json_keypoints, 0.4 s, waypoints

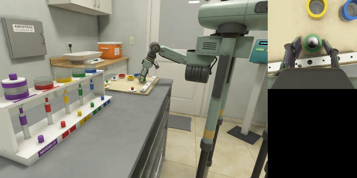R 659 -148 44, 34 6 -94, 17 -98 0, 72. Base. Camera 22 837 343, 56 -77 -32, -80 -59 2
{"arm": {"points": [618.3, -154.6, 157.2, 651.0, -102.4, 44.5, 666.9, -192.7, 44.5]}, "base": [0.0, 0.0, 0.000]}

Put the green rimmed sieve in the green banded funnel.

{"arm": {"points": [619.2, -153.9, 156.4, 653.1, -112.7, 43.2, 665.3, -182.4, 43.7]}, "base": [-0.1, -0.1, 0.000]}
